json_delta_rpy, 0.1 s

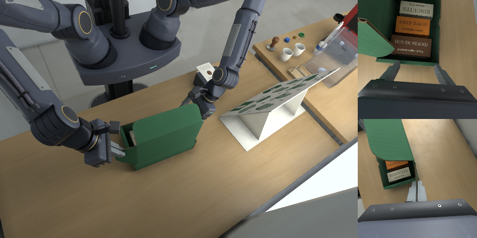R 518 -233 195, 17 47 -87, 95 -32 1, 2. L 457 64 84, -5 -48 -88, -99 10 0, 86. Base. Camera 766 -284 817, -37 37 -85, 51 85 15

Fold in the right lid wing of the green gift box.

{"right": {"position": {"x": -3.4, "y": 1.8, "z": -0.2}, "rotation": {"roll": 0.1, "pitch": 0.5, "yaw": -3.9}, "grip": 0.00}}
